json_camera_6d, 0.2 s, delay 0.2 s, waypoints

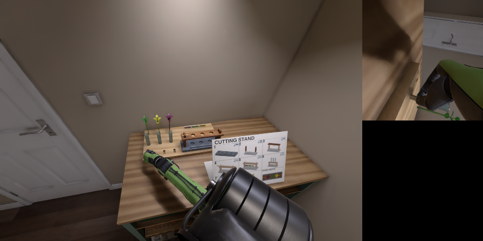R -184 212 851, -2 -21 98, -100 1 -2, 0, tips 16 41 124, 17 52 125, 6 43 72, -10 40 64. Base. Head -49 40. Camera 762, 0 -76 -64
{"arm": {"position": [-0.184, 0.212, 0.851], "rotation": [0.003, 0.978, 0.210, -1.000, 0.007, -0.017], "gripper": 0.000, "thumb": [0.016, 0.041, 0.124], "index": [0.017, 0.052, 0.125], "middle": [0.006, 0.043, 0.072], "ring": [-0.010, 0.040, 0.064]}, "base": [0.000, 0.000, 0.000], "head": [-0.849, 0.701]}

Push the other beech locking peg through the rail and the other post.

{"arm": {"position": [-0.184, 0.210, 0.852], "rotation": [0.001, 0.979, 0.203, -1.000, 0.002, -0.007], "gripper": 0.000, "thumb": [0.016, 0.050, 0.122], "index": [0.017, 0.044, 0.122], "middle": [0.006, 0.043, 0.068], "ring": [-0.010, 0.041, 0.060]}, "base": [0.000, 0.000, 0.000], "head": [-0.848, 0.701]}
